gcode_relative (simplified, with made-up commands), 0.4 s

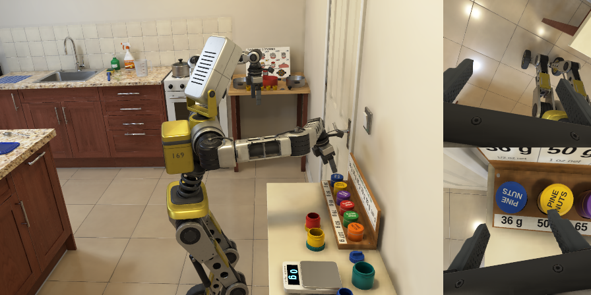R 576 0 131, 35 2 -94, 6 -100 0, 77. L 333 362 351, 0 0 -100, 0 -100 0, 110. Base. Camera -52 -1447 920, 10 91 -41, 99 -14 -6

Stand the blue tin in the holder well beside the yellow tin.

T1 G91 G1 X-55.0 Y-12.0 Z38.7 A0.0 B-0.3 C0.1 S90.2
